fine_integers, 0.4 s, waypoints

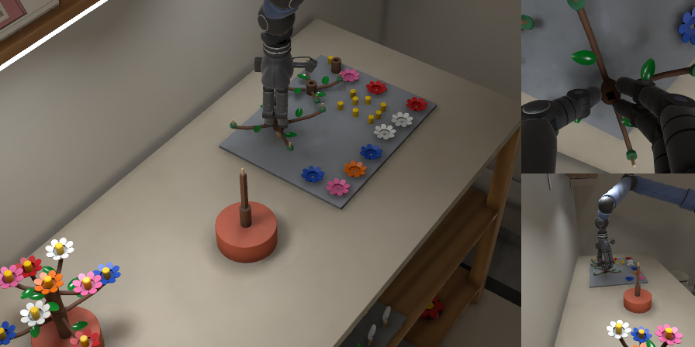R 843 -239 80, -1 2 -100, -23 97 2, 16, tips 0 -20 177, 15 18 179, -15 19 178. Base. Camera 306 1153 1390, 27 -65 -71, -93 -36 -3
84312,-23938,8045,3559,-31162,-344,1566,0,-1953,17675,1517,1839,17851,-1517,1886,17801,0,0,0

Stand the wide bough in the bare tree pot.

83949,-18913,17050,5565,-30855,-408,137,0,-1336,17471,1517,1275,17649,-1517,1577,17707,2,0,1
